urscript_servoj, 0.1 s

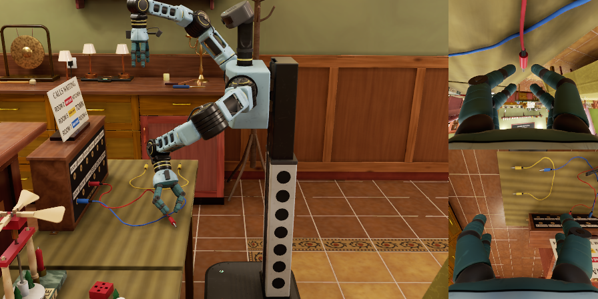R joints 144 7 -122 60 146 -102 -47, 471 -54 478, 0 0 -100, 0 100 0, 112, tips 19 -66 131, 19 66 131, -19 66 131, -19 -66 131. L joints 83 71 -117 118 61 -99 76, 318 422 51, -23 57 -79, -93 -37 0, 23, tips 19 20 131, 19 -19 131, -19 -19 131, -19 20 131. Torso joints 714. Base. Camera 165 1859 749, -2 -95 -32, -100 2 1
servoj([2.5095, 0.1167, -2.1237, 1.0432, 2.5406, -1.7768, -0.8156]) # right
rq_move(0) # right
set_thumb([0.019, -0.066, 0.131]) # right
set_index([0.019, 0.066, 0.131]) # right
set_middle([-0.019, 0.066, 0.131]) # right
set_ring([-0.019, -0.066, 0.131]) # right
servoj([1.4571, 1.2333, -2.0438, 2.0514, 1.0626, -1.7273, 1.3197]) # left
rq_move(203) # left
set_thumb([0.019, 0.020, 0.131]) # left
set_index([0.019, -0.019, 0.131]) # left
set_middle([-0.019, -0.019, 0.131]) # left
set_ring([-0.019, 0.020, 0.131]) # left
set_torso([0.714])
set_base([0.000, 0.000, 0.0000])

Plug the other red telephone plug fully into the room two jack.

servoj([2.5096, 0.1177, -2.1240, 1.0443, 2.5404, -1.7765, -0.8159]) # right
servoj([1.4036, 1.2134, -2.0623, 2.0017, 1.0252, -1.6610, 1.3278]) # left
set_index([0.019, -0.020, 0.130]) # left
set_ring([-0.019, 0.019, 0.131]) # left
set_base([0.000, 0.000, -0.0002])
